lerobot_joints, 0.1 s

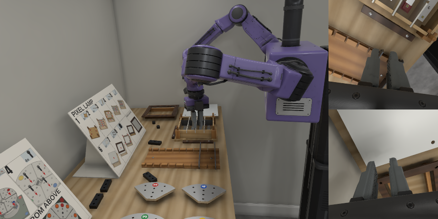R joints 143 19 0 94 -5 -58 17, 531 -340 131, 0 0 -100, 0 100 0, 23. L joints 113 37 64 121 -54 -85 -139, 398 94 109, 0 0 -100, -87 -49 0, 17. Torso joints 777. Base. Camera 169 1060 531, 34 -88 -33, -94 -33 -8
{"right_j1.pos": 143.4, "right_j2.pos": 19.2, "right_j3.pos": 0.4, "right_j4.pos": 94.1, "right_j5.pos": -5.1, "right_j6.pos": -57.8, "right_j7.pos": 17.5, "right_grip.pos": 25, "left_j1.pos": 113.4, "left_j2.pos": 37.1, "left_j3.pos": 64.4, "left_j4.pos": 120.8, "left_j5.pos": -54.3, "left_j6.pos": -84.8, "left_j7.pos": -138.6, "left_grip.pos": 18, "t1.pos": 777.3, "forward.pos": 0.0, "left.pos": 0.0, "turn_left.pos": 0.0}

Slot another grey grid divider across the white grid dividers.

{"right_j1.pos": 143.3, "right_j2.pos": 19.3, "right_j3.pos": 0.4, "right_j4.pos": 94.0, "right_j5.pos": -5.1, "right_j6.pos": -57.8, "right_j7.pos": 17.4, "right_grip.pos": 25, "left_j1.pos": 110.5, "left_j2.pos": 47.1, "left_j3.pos": 62.7, "left_j4.pos": 127.6, "left_j5.pos": -61.1, "left_j6.pos": -86.3, "left_j7.pos": -157.2, "left_grip.pos": 18, "t1.pos": 777.3, "forward.pos": 0.1, "left.pos": 0.0, "turn_left.pos": 0.0}
